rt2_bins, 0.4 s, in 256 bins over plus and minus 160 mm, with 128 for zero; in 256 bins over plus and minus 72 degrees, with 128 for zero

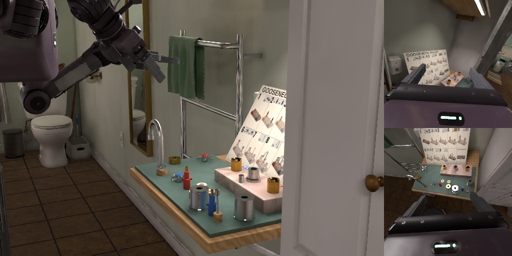R 352 -336 390, 56 39 -73, 47 -87 -11, 110. L 478 147 369, 75 -66 -7, -64 -75 17, 110. Base. Camera 240 -1454 522, 19 95 -23, 98 -20 -1

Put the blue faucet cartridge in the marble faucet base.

0 128 126 127 128 128 128 0 128 126 128 128 128 128 0 144 73 134
